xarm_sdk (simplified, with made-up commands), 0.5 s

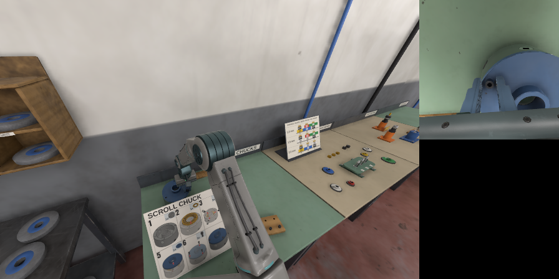R 559 236 91, 0 0 -100, -35 94 0, 21. Base. Camera 13 144 773, 85 -6 -53, -7 -100 0
arm.set_servo_cartesian([558.9, 235.5, 90.6, -179.9, 0.1, -159.3])
arm.set_gripper_position(162)
base.move(0.0, 0.0, 0.0)

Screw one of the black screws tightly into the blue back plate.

arm.set_servo_cartesian([558.0, 235.9, 90.2, -179.9, 0.1, -93.2])
